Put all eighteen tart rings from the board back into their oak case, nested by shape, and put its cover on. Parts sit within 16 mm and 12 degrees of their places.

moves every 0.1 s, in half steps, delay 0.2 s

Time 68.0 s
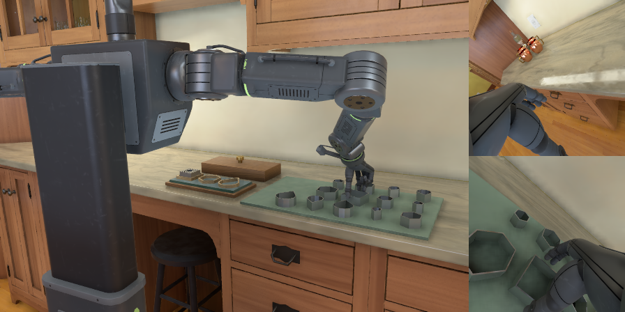C512 R584586518500600500569500572073t513496604i520582606m505582605r491534555l482533550e557504437 L337546585500600500532500405081t513510603i518411604m503410605r489410602l476412586e313500494

Rt500507500i500498500m500498500
Rt500515499i499495500m500495499r500500498l500500498
Rt501525497i499490500m500491498l501500498
Rt501525497i499489500m500489498r500500498
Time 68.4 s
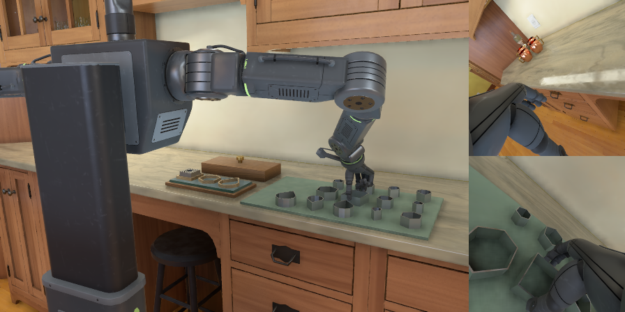C512 R584588518500600500569500572057t513505604i520574605m505574606r491534555l482533550e557504438 L337547585500600500532500405081t513510603i518411604m503410605r489410602l476412586e313500494

Rt502526496i499486499m500487498r500500498l501501498
R500488500r500500498
R500466500r500500498l500500498
R486438506500496500500r500500498l500500498
R462416517500486500500
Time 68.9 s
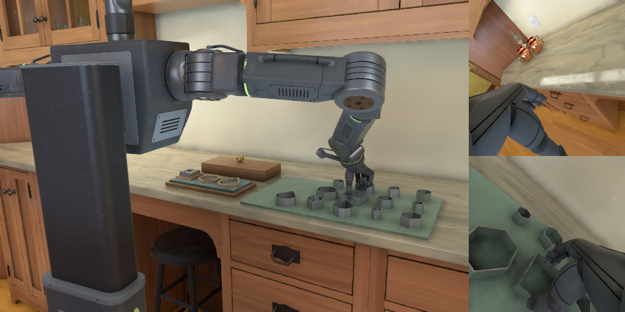C512 R584588518500600500569500572055t513507604i520574605m505574605r492534552l483533547e557504438 L337547585500600500532500405081t513510603i518411604m503410605r489410602l476412586e313500494

R432420532500474500500r500500498l500500498
R404444548500462500500
R385472560500456500500t501526496r500501498l500501498
R375488567500452500500
